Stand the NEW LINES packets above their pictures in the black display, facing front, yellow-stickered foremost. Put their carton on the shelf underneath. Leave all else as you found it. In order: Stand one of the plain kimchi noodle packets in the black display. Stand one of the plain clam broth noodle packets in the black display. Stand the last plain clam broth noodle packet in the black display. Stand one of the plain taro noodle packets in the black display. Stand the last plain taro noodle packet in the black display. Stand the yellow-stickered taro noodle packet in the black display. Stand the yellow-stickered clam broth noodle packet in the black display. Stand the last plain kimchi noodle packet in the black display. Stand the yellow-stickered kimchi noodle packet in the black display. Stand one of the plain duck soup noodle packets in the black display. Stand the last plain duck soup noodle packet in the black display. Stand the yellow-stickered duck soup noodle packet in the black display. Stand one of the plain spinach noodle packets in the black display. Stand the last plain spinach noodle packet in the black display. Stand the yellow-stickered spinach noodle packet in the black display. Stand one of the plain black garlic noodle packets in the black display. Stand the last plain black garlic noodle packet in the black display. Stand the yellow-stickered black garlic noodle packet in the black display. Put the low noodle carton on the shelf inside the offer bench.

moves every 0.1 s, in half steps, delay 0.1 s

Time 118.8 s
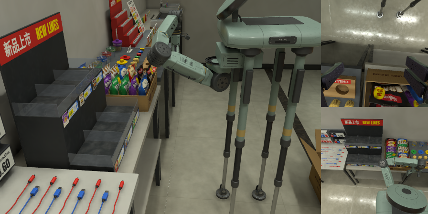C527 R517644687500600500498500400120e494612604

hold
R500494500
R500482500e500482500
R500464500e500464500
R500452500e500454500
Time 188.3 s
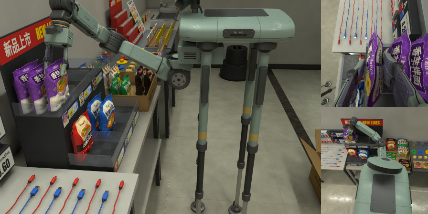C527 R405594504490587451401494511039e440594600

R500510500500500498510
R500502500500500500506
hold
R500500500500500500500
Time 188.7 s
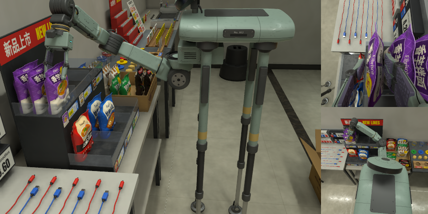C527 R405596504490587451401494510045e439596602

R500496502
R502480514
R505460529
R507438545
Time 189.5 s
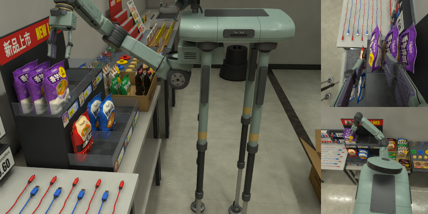C527 R407580520490586451401494511046e443589608

R494516602e494530582
R492528602e496540582
R492530602500500498500
R494530602
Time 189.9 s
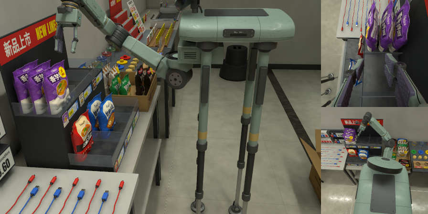C527 R405583542490586450401495511046e443594625

R493530604
R494532602
R494530602502500498500e531522576
R492528600502500496500e541510574
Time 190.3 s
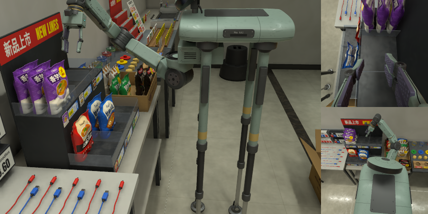C527 R404590565491586450401496511046e446603642

R494528600e546508570
R494530602500500498500e546514566
R492528602e553508563
R492530600500500498500e548510554
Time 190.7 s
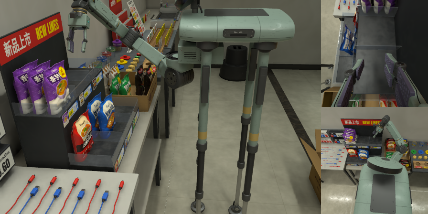C527 R403596587492586450401497511046e456606658

R494530600e550510550
R494534600e547510544
R492536598e548506540
R492544596502500498500e546508536
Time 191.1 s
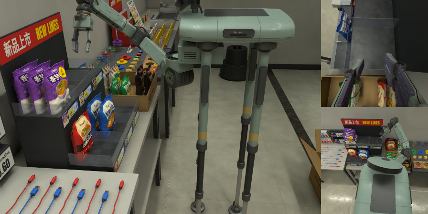C527 R402603609492586450401498511046e467608669

R489550591e545506532
R473558575500502498500e526508519
R454564561e503520508
R440568547
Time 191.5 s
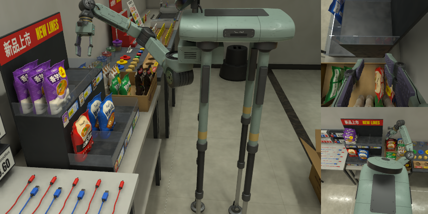C527 R398615627493586450401499512046e476610676

R430570542
R427566534
R424562529502500498500
R424560527
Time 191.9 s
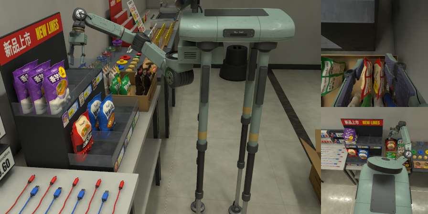C527 R383630636494586450401500512046e469616674

R431556524
R443544519
R460530511
R479514504500502502500
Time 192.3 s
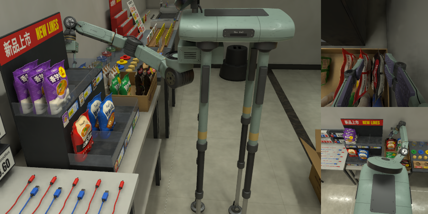C527 R370641641495587450401501511046e458619666

R492504501
hold
hold
hold
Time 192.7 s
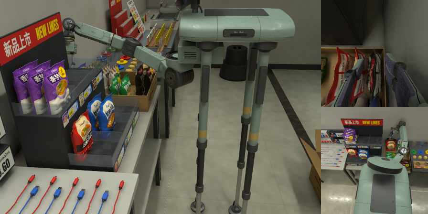C527 R368642642494586450401500512046e456620664

B500496500
B499490500
B499483500
B500476500
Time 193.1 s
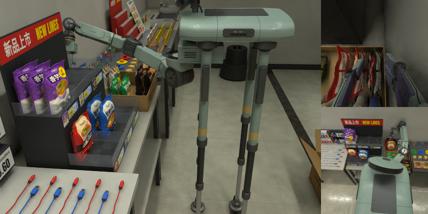C527 R368642644494587450401500512046e456620666

B500470500
B500466500
B500464500
B500461500
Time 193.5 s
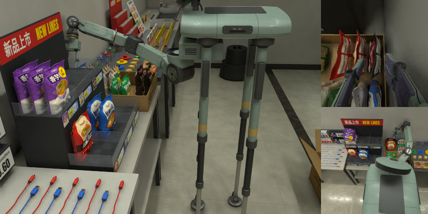C527 R370642658494587450401500512046e458620678

B500460500
B500460500
B499464500
R500500498 B499467500
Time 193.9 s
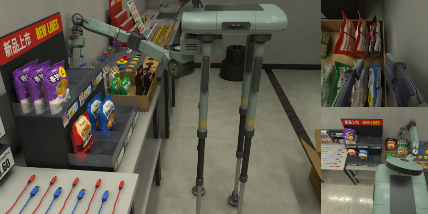C527 R372642675494586450401500512046e460620695

B500471500
B500476500
B500482500
B500488500
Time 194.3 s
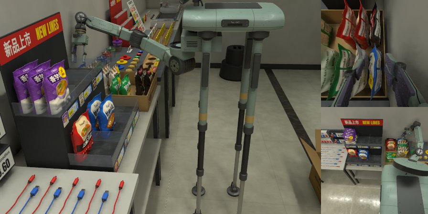C527 R374642687494586450401500512046e462620708

hold
hold
hold
hold
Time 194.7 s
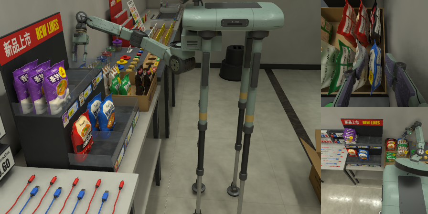C527 R374642688494586450401500512046e462620711

hold
hold
hold
R500522500
R500546500
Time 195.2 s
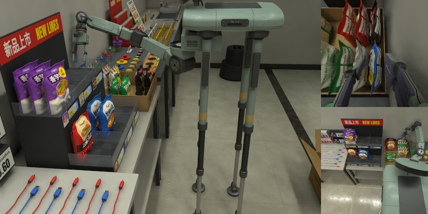C527 R374642689494587450401500512046e462620711

R498560500
R498562500
R498556500
R500544500
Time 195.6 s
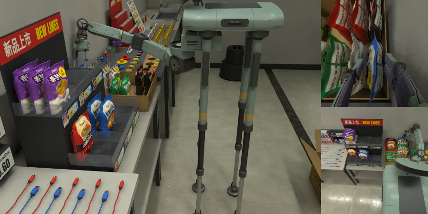C527 R374653688494587450401500512046e464627714

R500528500
R500514500
R500506500
hold
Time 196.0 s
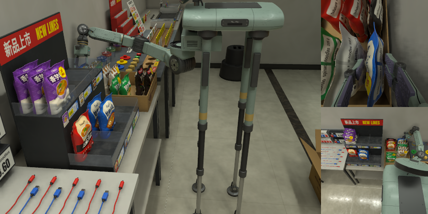C527 R374660688494587450401500512046e465631715

R500500500500498500493
hold
hold
hold
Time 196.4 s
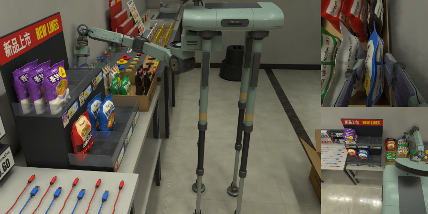C527 R374660688494587450401500511043e465631715

hold
hold
R502474498500500502500
R506444499502500504500
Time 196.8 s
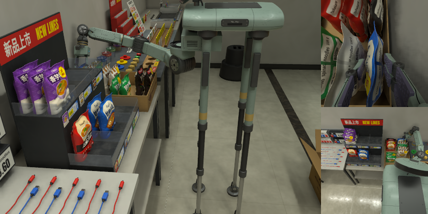C527 R374660688494587450401500511041e465631715

R508416499501500506500
R508398499501500508500
R510390499501500508500
R512390497501500508500
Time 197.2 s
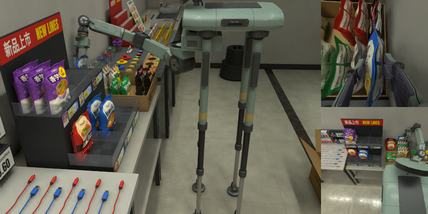C527 R375641688489587451401494511041e466619714

R515390496501500508500
R519390490501500508500
R535402480499500508500
R552410468499500506500
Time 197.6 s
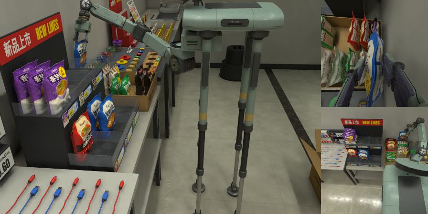C527 R378620687485586452401489511041e467610712

R568434456500500504500
R581452443
R588476438500500500500
R590490436
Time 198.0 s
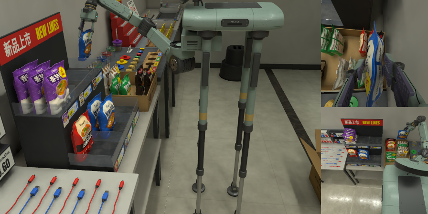C527 R392605678481586452402485512041e477605717

R590498436498500498500
R593500435
R591500434498498496500e544498521
R591500434e540496517
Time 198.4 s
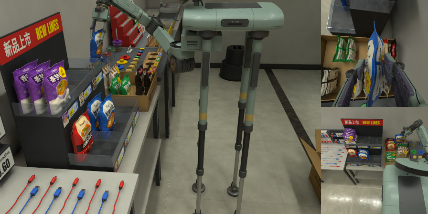C527 R412603663481586453402485512041e488605724

R591500434498500496500e537494513
R590502436e535494510
R593500435e531490508
R591500434498498498500e528488505
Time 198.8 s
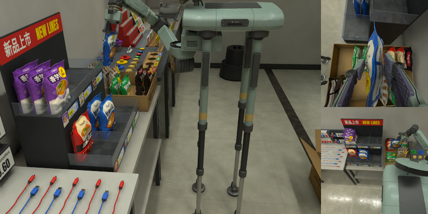C527 R432603649483586452402487512041e497603727

R591500434498498496500e524484501
R591504434e522484499
R586518436e520490500
R578532435498500498500e514492500
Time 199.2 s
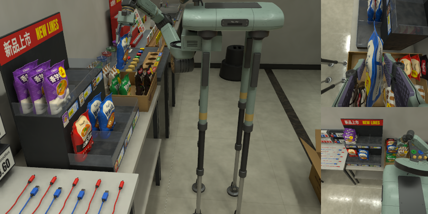C527 R451604634484586452401488512041e503600727

R550540421497500496500e487484488
R519542406e437486472
R501538395e391494455
R493532390498498498500e371498434
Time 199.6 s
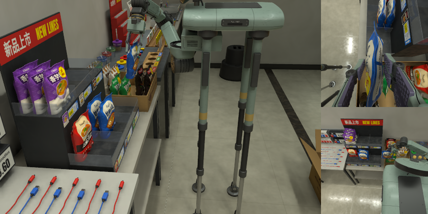C527 R462612617485586452401490512041e499596724

R489526392e374502422
R487524390498500498500e376508410
R485524387e379516399
R483524389e390524392
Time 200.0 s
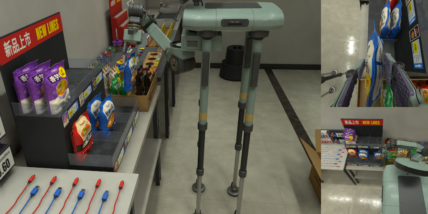C527 R460618594487587452401492512041e472596708

R485526389498500500500e397534383
R485526389498500498500e412538379
R485526387e437522386
R485524391e456514394
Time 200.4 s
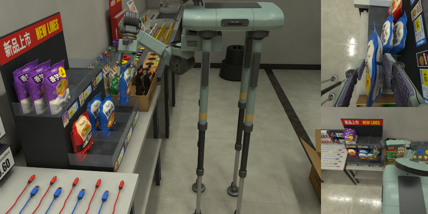C527 R457624570488587452401493511041e450602683

R486522396498502500500e462522397
R486524400
R487520422498500500500
R493512445
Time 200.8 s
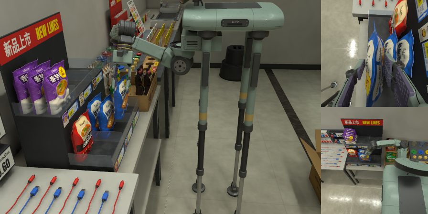C527 R453629546489587452401494512041e442604658

R495506471
R497504490498500500500
hold
hold
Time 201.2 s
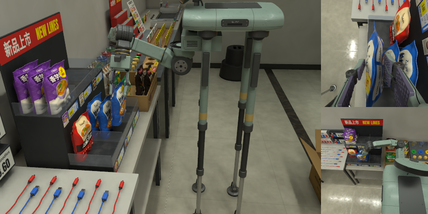C527 R453631540489587451401494512041e441605655

R498520500
R498540500
R496554500500498500500
R496558500
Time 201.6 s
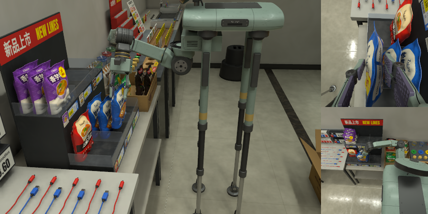C527 R452635540489587451401495512041e441607656

R498550500
R498540502
R498522500
R498510500500498500504
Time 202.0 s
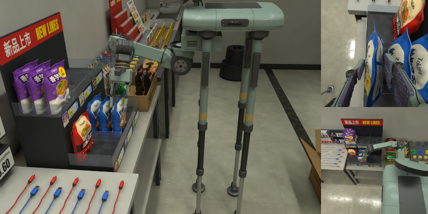C527 R452646540490587451401494511041e439611657

hold
hold
hold
R502496502
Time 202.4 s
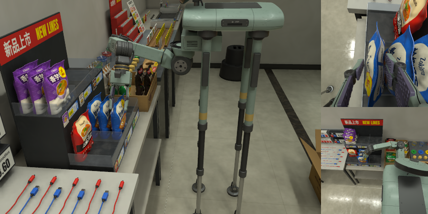C527 R451647540490586451401494510045e439612657

R502478514
R504458531
R506438547e510484535
R509428560e513484544
